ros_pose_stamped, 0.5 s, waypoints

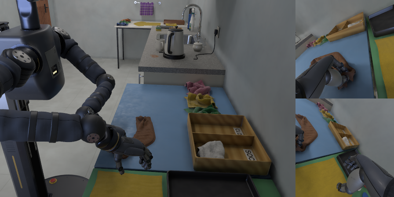R 471 -409 144, 8 4 -100, 88 47 9, 56, tips 15 11 124, 21 82 125, 4 82 125, -12 82 121, -27 85 109. L 407 -177 23, 15 -10 -98, -89 -46 -8, 0, tips 15 -40 125, 22 -54 126, 4 -57 125, -13 -48 122, -28 -50 110. Base. Camera 500 -1004 670, 2 90 -43, 100 -2 2
right_pose: {position: {x: 0.4708, y: -0.4086, z: 0.1438}, orientation: {x: 0.512, y: 0.858, z: 0.036, w: 0.023}}
right_gripper: {position: 0.0558}
right_thumb: {thumb_x: 0.0148, thumb_y: 0.0114, thumb_z: 0.1244}
right_index: {index_x: 0.0210, index_y: 0.0822, index_z: 0.1253}
right_middle: {middle_x: 0.0036, middle_y: 0.0823, middle_z: 0.1250}
right_ring: {ring_x: -0.0124, ring_y: 0.0824, ring_z: 0.1213}
right_little: {little_x: -0.0275, little_y: 0.0852, little_z: 0.1094}
left_pose: {position: {x: 0.4071, y: -0.1770, z: 0.0229}, orientation: {x: 0.849, y: -0.521, z: 0.089, w: 0.005}}
left_gripper: {position: 0.0000}
left_thumb: {thumb_x: 0.0146, thumb_y: -0.0402, thumb_z: 0.1246}
left_index: {index_x: 0.0221, index_y: -0.0537, index_z: 0.1261}
left_middle: {middle_x: 0.0039, middle_y: -0.0566, middle_z: 0.1248}
left_ring: {ring_x: -0.0129, ring_y: -0.0484, ring_z: 0.1216}
left_little: {little_x: -0.0281, little_y: -0.0497, little_z: 0.1097}
base: {forward: 0.0000, left: 0.0000, turn_left: 0.000}

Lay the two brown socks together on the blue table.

right_pose: {position: {x: 0.4709, y: -0.4084, z: 0.1440}, orientation: {x: 0.512, y: 0.858, z: 0.036, w: 0.023}}
right_gripper: {position: 0.0563}
right_thumb: {thumb_x: 0.0148, thumb_y: 0.0108, thumb_z: 0.1245}
right_index: {index_x: 0.0210, index_y: 0.0824, index_z: 0.1253}
right_middle: {middle_x: 0.0036, middle_y: 0.0817, middle_z: 0.1250}
right_ring: {ring_x: -0.0123, ring_y: 0.0817, ring_z: 0.1213}
right_little: {little_x: -0.0273, little_y: 0.0843, little_z: 0.1094}
left_pose: {position: {x: 0.4355, y: -0.1468, z: 0.0685}, orientation: {x: 0.875, y: -0.448, z: -0.018, w: 0.181}}
left_thumb: {thumb_x: 0.0165, thumb_y: -0.0590, thumb_z: 0.1173}
left_index: {index_x: 0.0203, index_y: -0.0415, index_z: 0.1212}
left_middle: {middle_x: 0.0042, middle_y: -0.0519, middle_z: 0.1229}
left_little: {little_x: -0.0280, little_y: -0.0497, little_z: 0.1097}
base: {forward: 0.0001, left: 0.0000, turn_left: 0.000}
